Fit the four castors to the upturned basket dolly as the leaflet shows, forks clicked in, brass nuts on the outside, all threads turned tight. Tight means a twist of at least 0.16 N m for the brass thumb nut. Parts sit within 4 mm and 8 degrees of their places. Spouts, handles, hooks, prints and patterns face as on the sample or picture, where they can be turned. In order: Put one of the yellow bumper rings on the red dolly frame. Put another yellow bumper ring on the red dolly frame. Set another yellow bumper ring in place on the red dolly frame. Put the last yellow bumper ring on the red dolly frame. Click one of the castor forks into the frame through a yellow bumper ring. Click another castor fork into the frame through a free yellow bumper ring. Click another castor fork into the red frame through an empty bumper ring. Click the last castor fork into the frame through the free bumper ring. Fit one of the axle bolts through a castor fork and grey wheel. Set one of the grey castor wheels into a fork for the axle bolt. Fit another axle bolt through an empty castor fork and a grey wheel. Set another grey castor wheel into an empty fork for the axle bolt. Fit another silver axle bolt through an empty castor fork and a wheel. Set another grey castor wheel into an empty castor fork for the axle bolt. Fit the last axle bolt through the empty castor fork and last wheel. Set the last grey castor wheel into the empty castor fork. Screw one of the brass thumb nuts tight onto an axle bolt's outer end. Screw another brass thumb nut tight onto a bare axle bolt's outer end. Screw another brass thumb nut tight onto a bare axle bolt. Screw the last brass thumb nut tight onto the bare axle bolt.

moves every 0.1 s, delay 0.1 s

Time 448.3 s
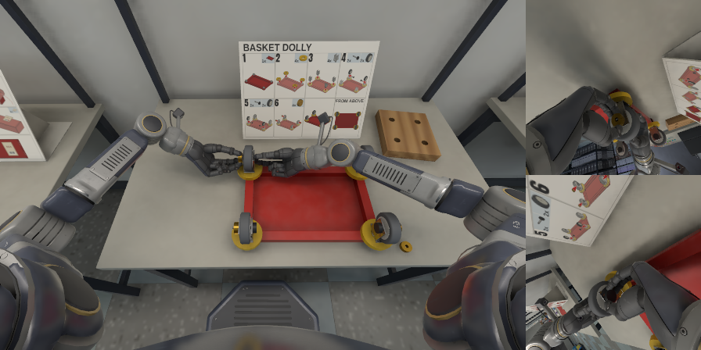C557 R499628346400501501501593536018t514528624i524561625m506562625r490543556l478542551e607589285 L482628346600504499504400507018t515471623i525437626m507439625r490457556l478458551e397599277 E500557

R499499498454500501500 L500498499531501499500
R499499498453500501500e476491528 L501498499532501500500
R500499498452500501500 L501498499532501500500
R499498499454500501500 L501498498530501499500e512521471
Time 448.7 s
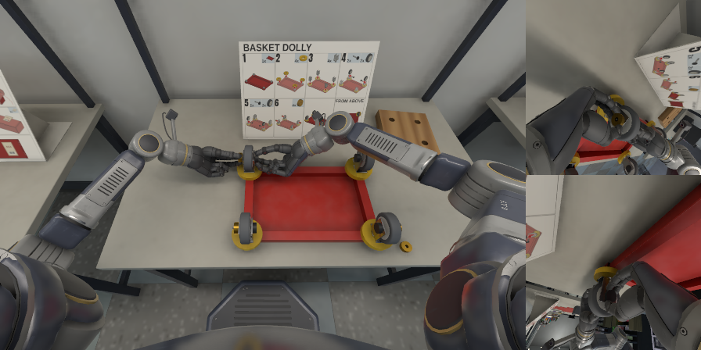C557 R499628346400500502500595470018t513528624i524560625m506562625r490543556l478542551e600584295 L483628346600504499503407463018t515471623i525437626m507439625r490457556l478458551e397607265 E500557

R499498499463500501500e470509517 L501498498525500499500
R499498499475500501500t502511497i499494498m500493497 L501498499519500500500
R499498499496500500500t501504499i500498499m500497499 L501498499510500500500
R499498499518500500500t500499500i500501500m500501500
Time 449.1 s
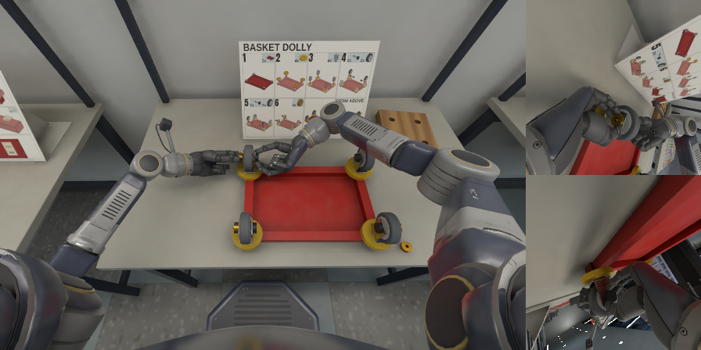C557 R499628346400500501499565424018t513528624i524560625m506563625r490543556l478542551e589586302 L483628346600504499502428431018t514471623i525437626m507438625r490457556l478458551e402614254 E500557

R500498499536500500500t500498500i500502500m500502500 L500498498t504486496i497512496
R500499499547500500500t500497500i500503500m500503500
R500500500552500500500m500503500e528506473
R500499500553500499500i500502500 L499499499
